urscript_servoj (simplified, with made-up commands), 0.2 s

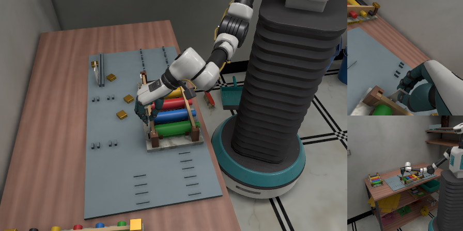R joints 39 8 60 -31 -72 57, 620 -401 938, 8 -11 -99, 53 -84 14, 0, tips 15 40 124, 24 55 125, 8 54 125, -10 43 56, -22 42 50. Torso joints 408. Base. Camera 1183 -110 1621, -64 -23 -73, -34 94 -1
servoj([0.6858, 0.1322, 1.0429, -0.5378, -1.2517, 0.9963])
rq_move(255)
set_thumb([0.015, 0.040, 0.124])
set_index([0.024, 0.055, 0.125])
set_middle([0.008, 0.054, 0.125])
set_ring([-0.010, 0.043, 0.056])
set_little([-0.022, 0.042, 0.050])
set_torso([0.408])
set_base([0.000, 0.000, 0.0000])

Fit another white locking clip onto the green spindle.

servoj([0.6807, 0.1317, 1.0223, -0.5386, -1.2351, 1.0086])
set_thumb([0.017, 0.061, 0.116])
set_index([0.022, 0.045, 0.121])
set_middle([0.006, 0.043, 0.120])
set_little([-0.021, 0.041, 0.051])
